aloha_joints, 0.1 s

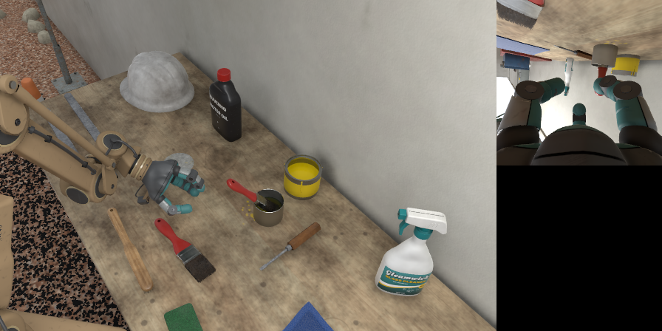R joints 5 37 154 -62 90 21, 478 -236 129, -8 -88 -47, 91 -25 32, 47, tips 0 -34 119, 29 17 119, -29 17 119. Torso joints 145. Camera -186 -485 941, 69 12 -72, 16 -99 0
[0.095, 0.638, 2.680, -1.080, 1.562, 0.372, 0.35, 0.000, -0.034, 0.119, 0.029, 0.017, 0.119, -0.029, 0.017, 0.119, 0.145]

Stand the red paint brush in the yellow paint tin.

[0.080, 0.627, 2.672, -1.059, 1.619, 0.135, 0.36, 0.000, -0.033, 0.120, 0.030, 0.017, 0.119, -0.029, 0.017, 0.119, 0.145]
